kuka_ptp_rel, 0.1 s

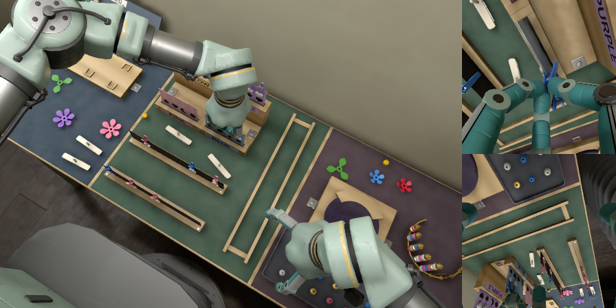R joints 78 59 -75 136 -126 105 94, 365 -219 199, 6 17 -98, -62 78 9, 135, tips 0 -76 146, 65 37 147, -65 38 146. L joints 94 11 -113 79 -106 83 44, 543 31 120, 0 1 -100, 100 3 0, 3, tips 0 19 144, 4 2 146, -5 1 145. Torso joints 414. Base. Camera 224 -139 897, 32 16 -93, 51 -86 3

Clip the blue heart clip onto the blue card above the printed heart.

R: GRIP(135.4)
L: GRIP(17.5)
L: SET_thumb({thumb_x 0.0, thumb_y 7.8, thumb_z 4.6})
L: SET_index({index_x 11.4, index_y -5.2, index_z 12.1})
L: SET_middle({middle_x -11.2, middle_y -5.2, middle_z 11.6})
